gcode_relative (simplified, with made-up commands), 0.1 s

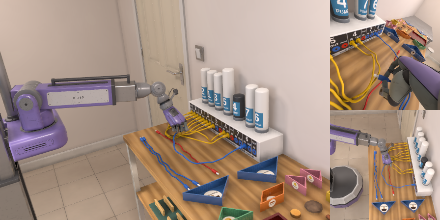R 639 -226 91, 15 21 -97, 17 -97 -18, 0, tips 16 36 105, 19 57 103, 7 33 70, -8 29 64, -17 31 56. Base. Camera 30 -1441 767, 38 85 -38, 89 -44 -11

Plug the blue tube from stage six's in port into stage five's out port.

G91 G1 X23.5 Y3.1 Z-4.3 A0.3 B-1.3 C-2.7 S0.0
M100 (thumb) 0.0 3.0 -3.0
M100 (index) 0.0 -2.1 -3.0
